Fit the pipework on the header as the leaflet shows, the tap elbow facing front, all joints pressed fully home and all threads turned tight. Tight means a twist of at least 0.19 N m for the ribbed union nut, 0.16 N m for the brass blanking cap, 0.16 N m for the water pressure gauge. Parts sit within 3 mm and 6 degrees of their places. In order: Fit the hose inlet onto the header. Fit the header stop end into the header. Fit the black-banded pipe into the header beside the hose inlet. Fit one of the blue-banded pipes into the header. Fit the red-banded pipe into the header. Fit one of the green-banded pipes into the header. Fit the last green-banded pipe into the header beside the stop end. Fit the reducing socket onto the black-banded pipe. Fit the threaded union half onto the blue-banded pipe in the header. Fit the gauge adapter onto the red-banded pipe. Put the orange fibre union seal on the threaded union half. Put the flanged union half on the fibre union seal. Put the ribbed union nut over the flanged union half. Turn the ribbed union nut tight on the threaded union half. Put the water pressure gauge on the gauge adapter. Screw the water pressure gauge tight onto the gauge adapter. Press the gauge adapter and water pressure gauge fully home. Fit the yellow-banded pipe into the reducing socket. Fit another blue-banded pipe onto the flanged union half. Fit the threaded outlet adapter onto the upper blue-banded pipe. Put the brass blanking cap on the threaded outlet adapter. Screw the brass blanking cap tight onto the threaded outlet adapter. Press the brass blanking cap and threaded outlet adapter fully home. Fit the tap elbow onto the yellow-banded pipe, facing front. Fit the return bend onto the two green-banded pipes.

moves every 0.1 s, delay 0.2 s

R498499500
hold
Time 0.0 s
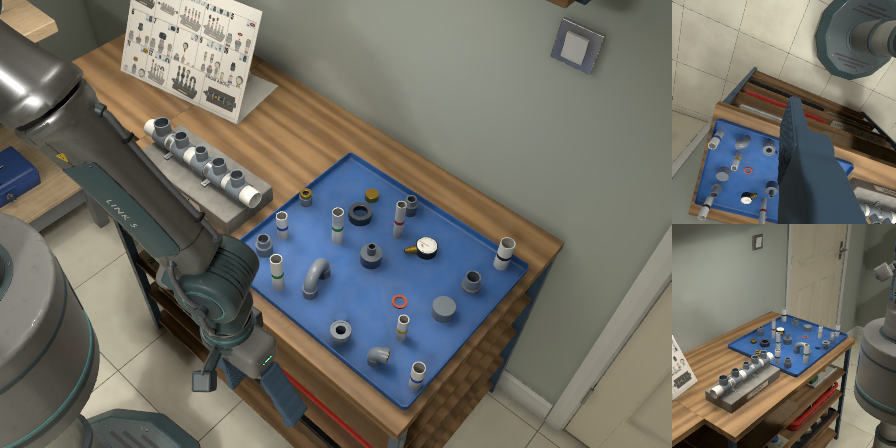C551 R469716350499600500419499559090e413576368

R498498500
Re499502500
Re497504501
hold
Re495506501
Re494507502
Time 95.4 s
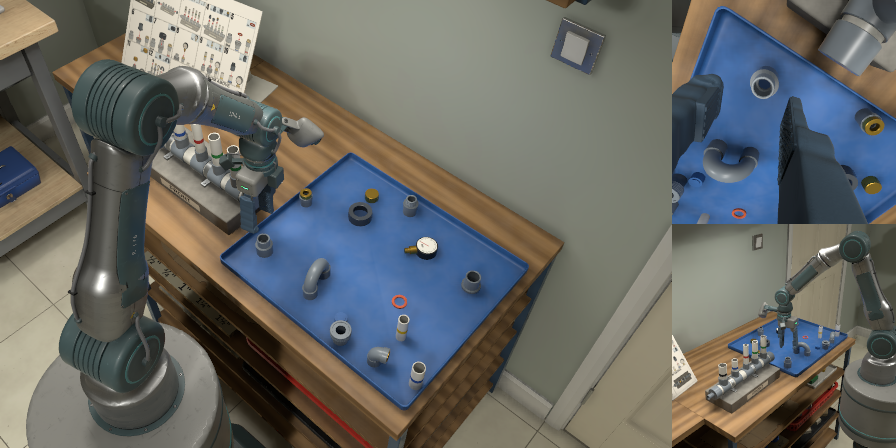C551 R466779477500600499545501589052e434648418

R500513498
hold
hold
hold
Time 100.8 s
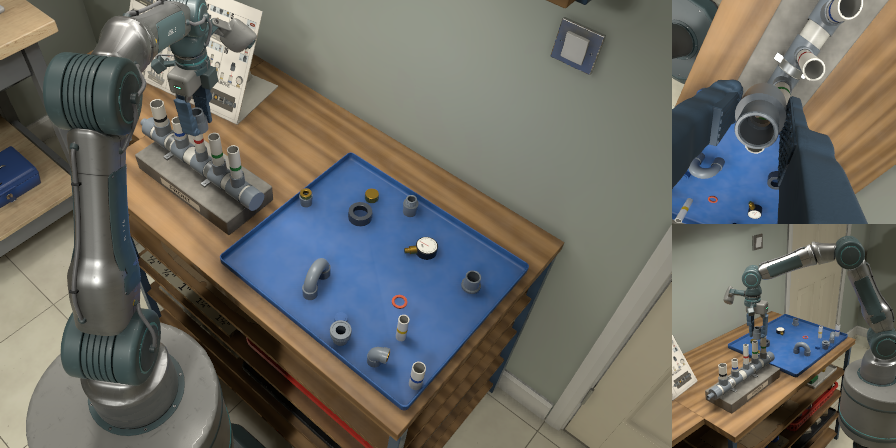C551 R431742516501600498540501592037e419649425

R462502542
R463502542501498501500
R464504541
R466508538501498501500
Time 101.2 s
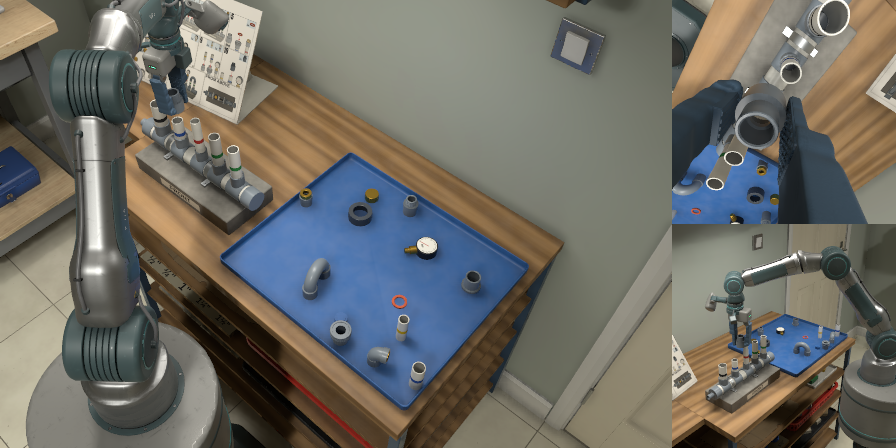C551 R414743535501600498538501593037e413660443

R469514534
R480517522501499500500
R491518509
R499510500
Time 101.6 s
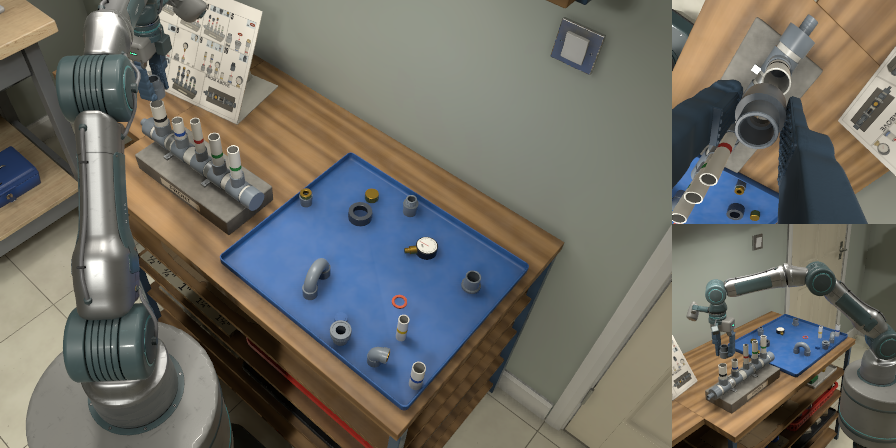C551 R402749549501600498536501593037e407672455

hold
hold
R500499499
hold
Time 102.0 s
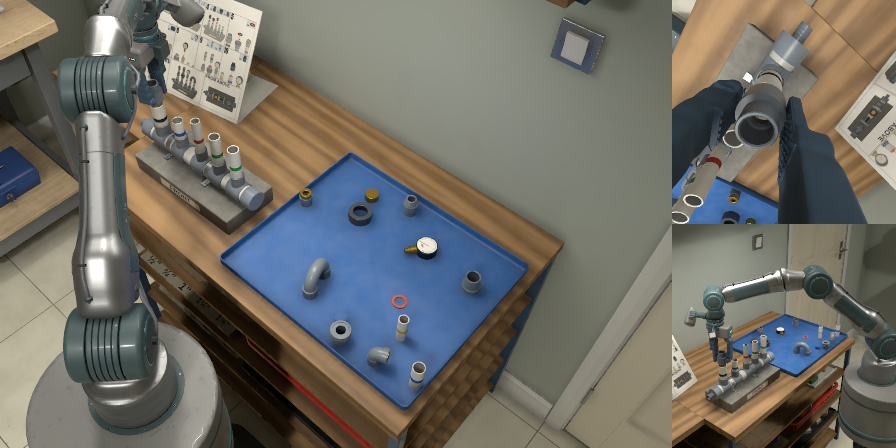C551 R402751549501600499536500593037e407673456

R500501498
R500505498
R500509498
R500512498
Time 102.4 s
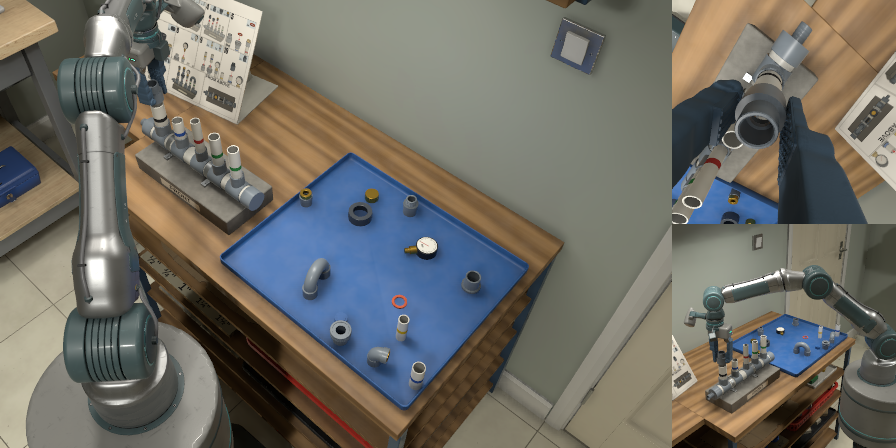C551 R402752549501600499536501593037e407673456

R500512498
R500513499
R500514499
R500513498
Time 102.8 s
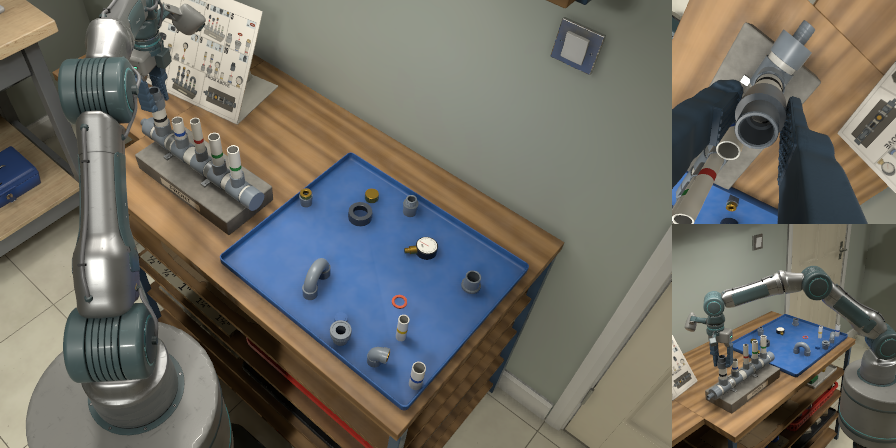C551 R401757549501600499536501593037e407674456

R500509498
hold
hold
R499504499
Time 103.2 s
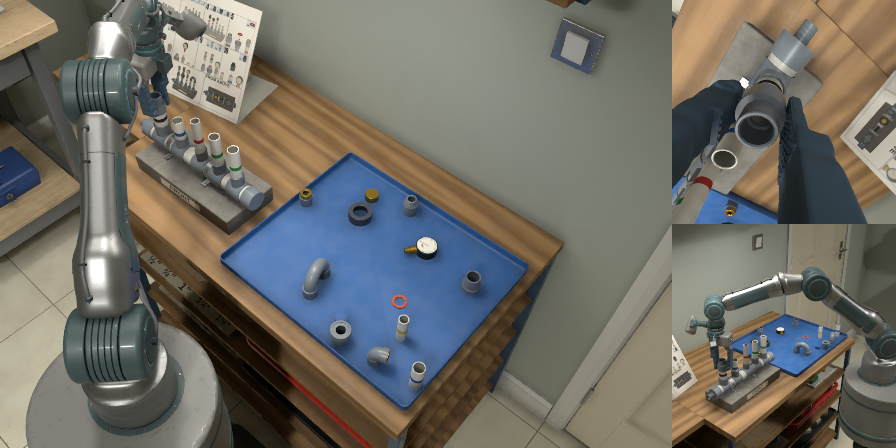C551 R402760549501600499536501593037e407675457

R499501499500500500513
R500500500
R500500501
hold
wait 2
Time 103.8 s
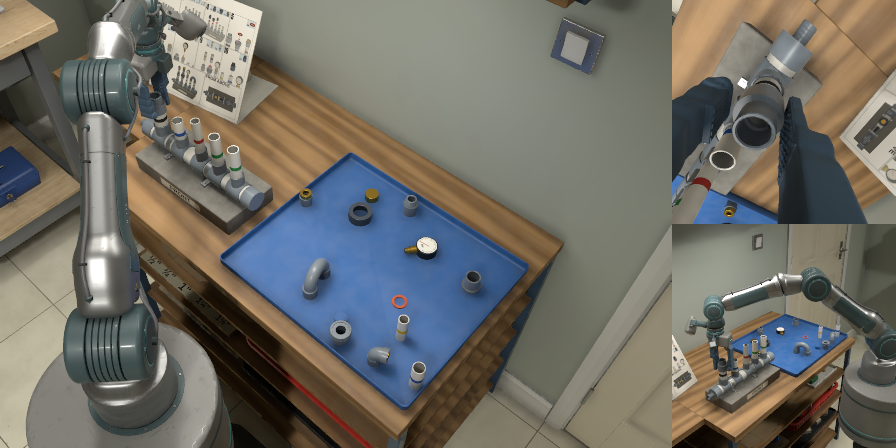C551 R401761550501600499536501593050e407675458

hold
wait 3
R500498498
R500498497
hold
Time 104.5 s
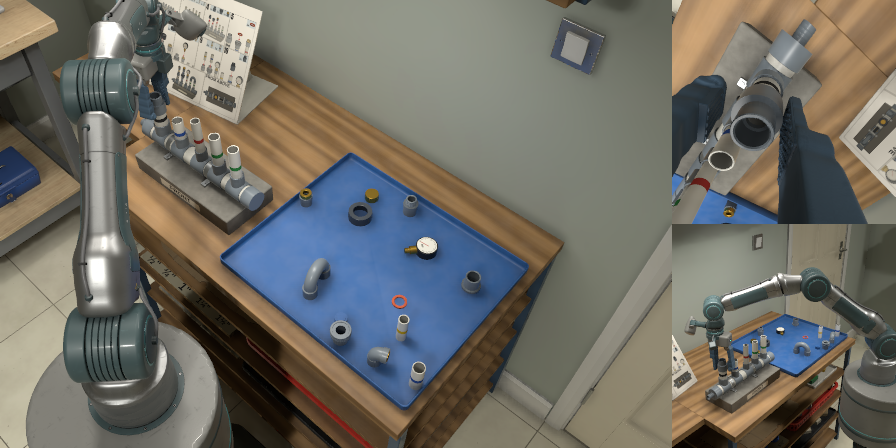C551 R402761550501600499536501593050e407675458

hold
hold
R501489499
R501478499
R501461500
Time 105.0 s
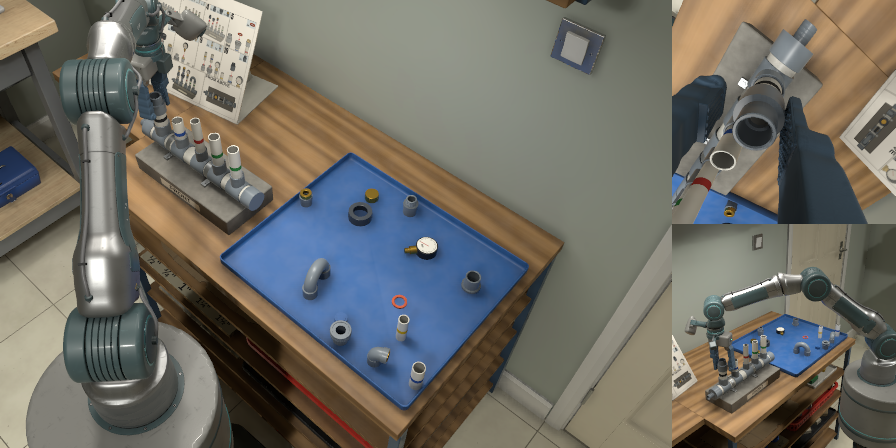C551 R401761549501600499536501593050e407675457

R501450498
R503443495500499500500
R507447489500497500500
R518467475500492500500
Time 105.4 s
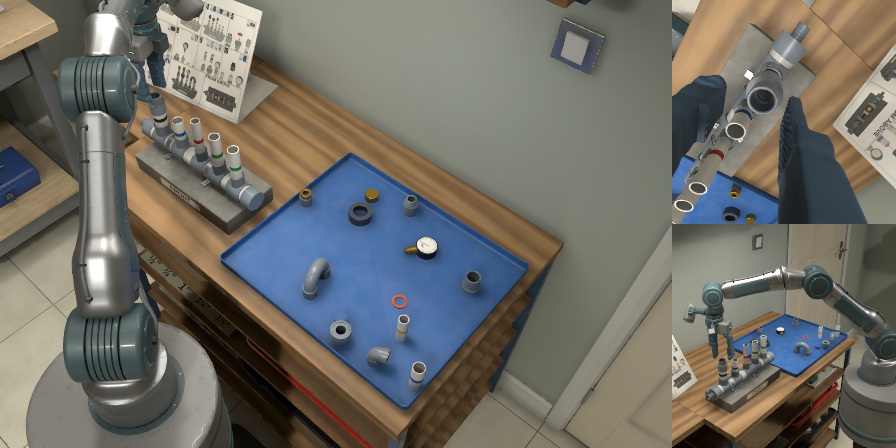C551 R402742549501600499535501594050e408672455

R528489461500488500500
R535505452500486500500
R534510452500486500503
R534512452500485500500
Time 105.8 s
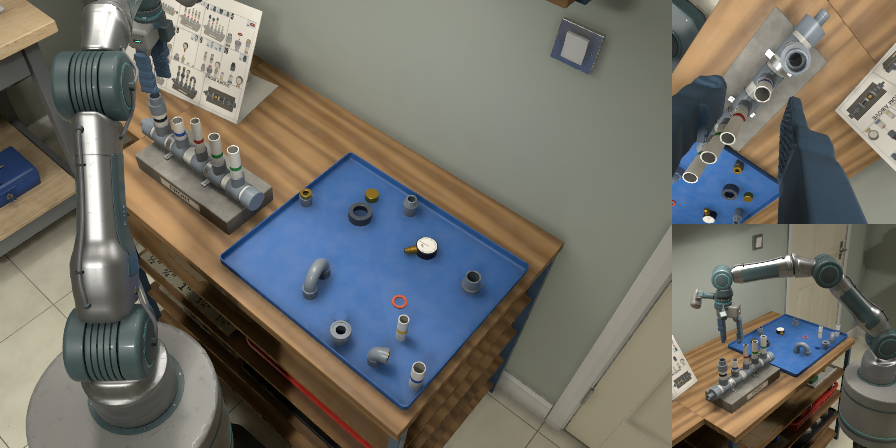C551 R412735537500600499522500598050e412659442

R534512453499485500500
R535511452499486500500
R534512453499486500500
R534511452500486500500
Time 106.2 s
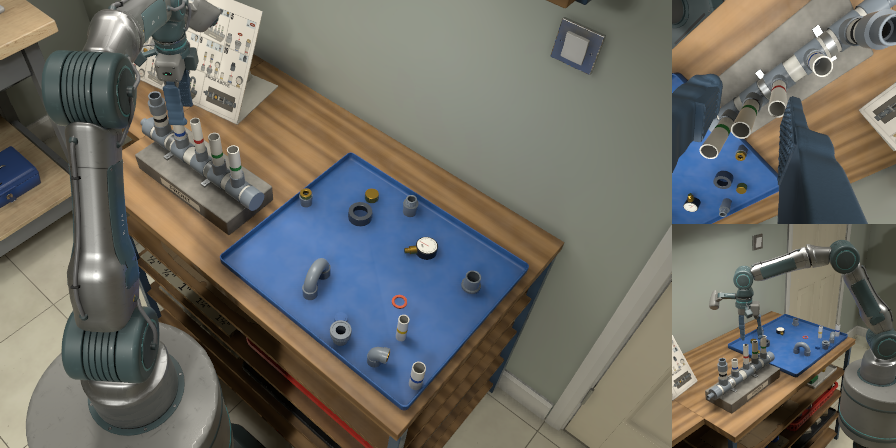C551 R426741518500600499501501600053e417650427

R534511452500485499500
R535511452500486499500
R535512453499486500500
R535512453499486500500
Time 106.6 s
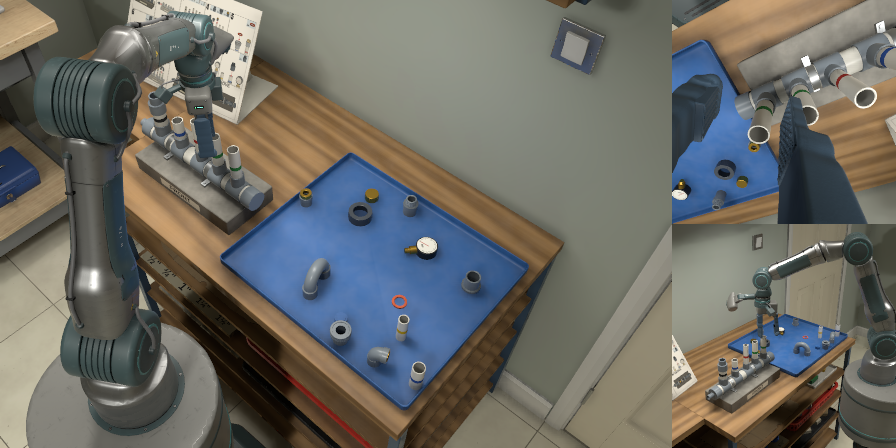C551 R439746499500600500481500598053e420644414

R534512453499485499503
R534512452500485499500
R534512452500486499500
R535512452499486500500
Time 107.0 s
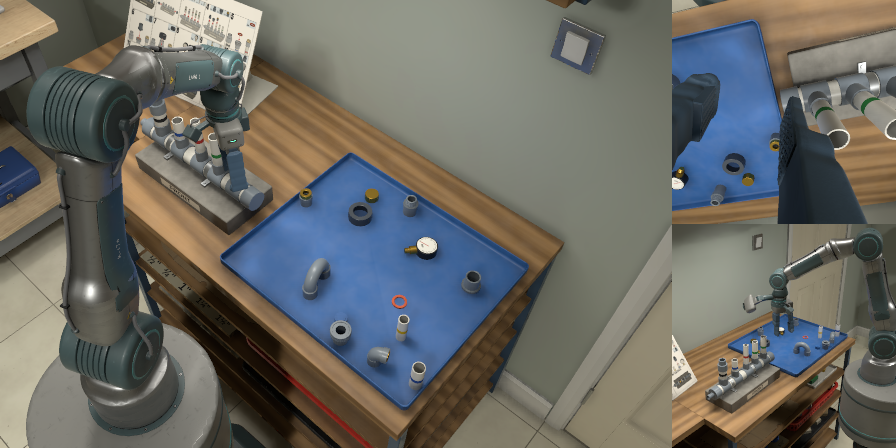C551 R453751481500600500461500592056e423641404

R534512453499486499500
R534512453499486499500
R534511453499486499500
R535512453499485499500
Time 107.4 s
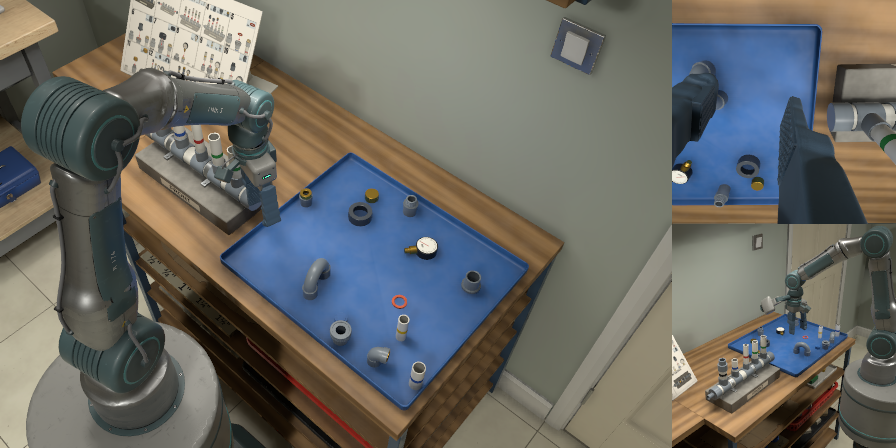C551 R467757463499600500443500583056e424639396

R535512453499485499500
R534512453499486499500
R534512453499486499500
R534513453499486499500
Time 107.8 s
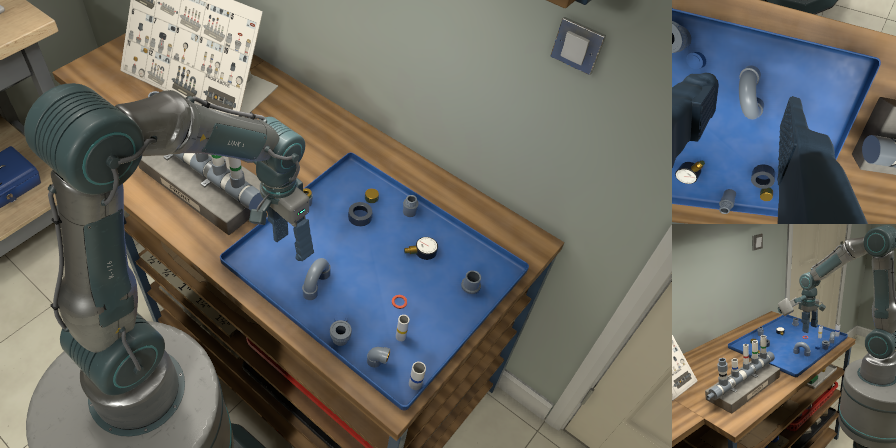C551 R481762444499600500428500569056e427639392

R534515454499486499503
R532521457499487499500
R529530462499488499500
R522540471499491499500
